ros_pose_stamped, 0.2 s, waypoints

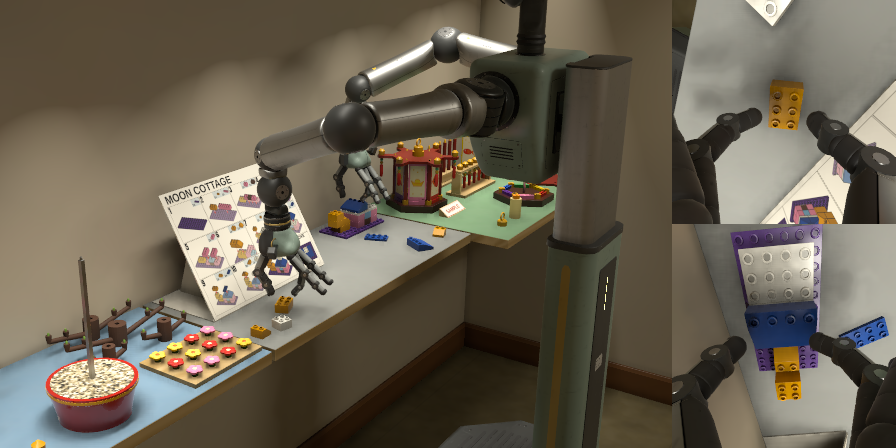R 596 -92 876, 0 -2 -100, -100 3 0, 53, tips 0 -42 145, 23 96 135, 0 29 145, -23 95 135. L 401 490 832, -6 -2 -100, 91 41 -6, 37, tips 0 29 145, 23 -97 134, 0 -26 146, -23 -103 129. Base. Camera -741 1928 1603, 54 -78 -32, -82 -57 0
right_pose: {position: {x: 0.5956, y: -0.0916, z: 0.8765}, orientation: {x: 0.695, y: -0.719, z: 0.005, w: 0.007}}
right_gripper: {position: 0.0528}
right_thumb: {thumb_x: 0.0000, thumb_y: -0.0417, thumb_z: 0.1449}
right_index: {index_x: 0.0230, index_y: 0.0962, index_z: 0.1345}
right_middle: {middle_x: 0.0000, middle_y: 0.0288, middle_z: 0.1450}
right_ring: {ring_x: -0.0230, ring_y: 0.0953, ring_z: 0.1347}
left_pose: {position: {x: 0.4010, y: 0.4901, z: 0.8315}, orientation: {x: -0.544, y: -0.839, z: 0.026, w: 0.019}}
left_gripper: {position: 0.0372}
left_thumb: {thumb_x: 0.0000, thumb_y: 0.0286, thumb_z: 0.1449}
left_index: {index_x: 0.0230, index_y: -0.0971, index_z: 0.1339}
left_middle: {middle_x: 0.0000, middle_y: -0.0263, middle_z: 0.1463}
left_ring: {ring_x: -0.0230, ring_y: -0.1029, ring_z: 0.1289}
base: {forward: 0.0000, left: 0.0000, turn_left: 0.000}

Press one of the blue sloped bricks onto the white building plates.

right_pose: {position: {x: 0.5560, y: -0.0934, z: 0.8710}, orientation: {x: 0.697, y: -0.715, z: 0.032, w: -0.026}}
right_gripper: {position: 0.0721}
right_thumb: {thumb_x: 0.0000, thumb_y: -0.0467, thumb_z: 0.1450}
right_index: {index_x: 0.0230, index_y: 0.1026, index_z: 0.1292}
right_middle: {middle_x: 0.0000, middle_y: 0.0408, middle_z: 0.1464}
right_ring: {ring_x: -0.0230, ring_y: 0.1024, ring_z: 0.1291}
left_pose: {position: {x: 0.4010, y: 0.4906, z: 0.8308}, orientation: {x: -0.544, y: -0.839, z: 0.026, w: 0.019}}
left_gripper: {position: 0.0371}
left_thumb: {thumb_x: 0.0000, thumb_y: 0.0286, thumb_z: 0.1450}
left_index: {index_x: 0.0230, index_y: -0.1012, index_z: 0.1303}
left_middle: {middle_x: 0.0000, middle_y: -0.0272, middle_z: 0.1464}
left_ring: {ring_x: -0.0230, ring_y: -0.1029, ring_z: 0.1291}
base: {forward: -0.0001, left: 0.0008, turn_left: 0.000}
